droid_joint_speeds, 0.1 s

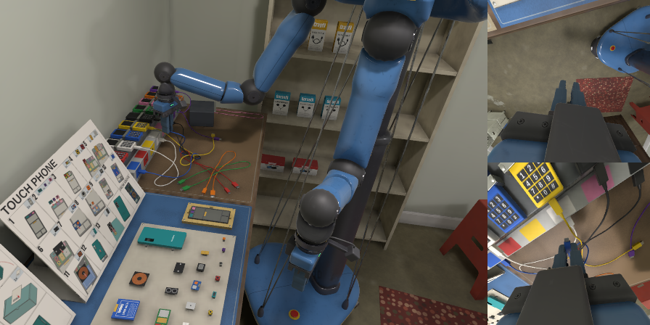R joints 12 19 88 0 -107 32, 537 -315 102, 0 0 -100, -70 -71 1, 11. L joints 46 2 113 0 -115 -92, 324 468 112, 0 0 -100, -72 -70 0, 13. Torso joints 786. Base. Camera 656 936 792, -28 -78 -55, -96 28 8

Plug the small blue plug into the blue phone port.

[-0.17, 0.40, -0.68, 0.08, 0.28, -0.74, 1.00, 0.00, -0.01, 0.02, 0.00, 0.00, 0.00, 0.86, 0.000, 0.000, 0.000, 0.00]
